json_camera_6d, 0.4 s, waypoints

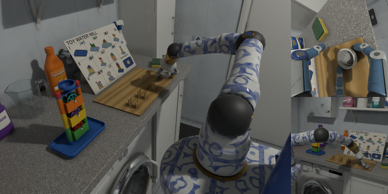R 112 -156 1197, -10 23 97, 14 97 -22, 83, tips 0 -49 147, 43 25 147, -42 25 146. Base. Camera 559, -2 -84 -54
{"arm": {"position": [0.112, -0.156, 1.197], "rotation": [0.985, -0.114, 0.131, 0.140, 0.966, -0.215], "gripper": 0.083, "thumb": [0.000, -0.049, 0.147], "index": [0.043, 0.025, 0.147], "middle": [-0.042, 0.025, 0.146]}, "base": [0.000, 0.000, 0.000]}

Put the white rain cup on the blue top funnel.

{"arm": {"position": [0.112, -0.156, 1.197], "rotation": [0.985, -0.114, 0.131, 0.140, 0.966, -0.215], "gripper": 0.052, "thumb": [0.000, -0.050, 0.147], "index": [0.022, 0.013, 0.146], "middle": [-0.021, 0.013, 0.146]}, "base": [0.000, 0.000, 0.000]}
